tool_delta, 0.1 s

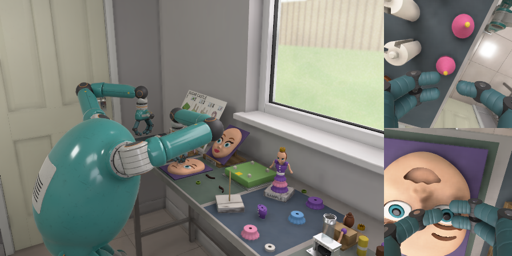R -74 643 1517, -1 100 0, -63 0 78, 9, tips 0 -15 130, 12 10 130, -12 12 132. L -274 579 1743, -1 100 -1, -64 -1 -77, 20, tips 0 19 130, 12 -18 131, -12 -18 131. Base. Camera 675, 0 30 95, 100 1 0

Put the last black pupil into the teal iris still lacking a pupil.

R500496488500499499517t500489500i500513500m500512500 L500500500500500500499t500500500i500501500m500501500 B500500500
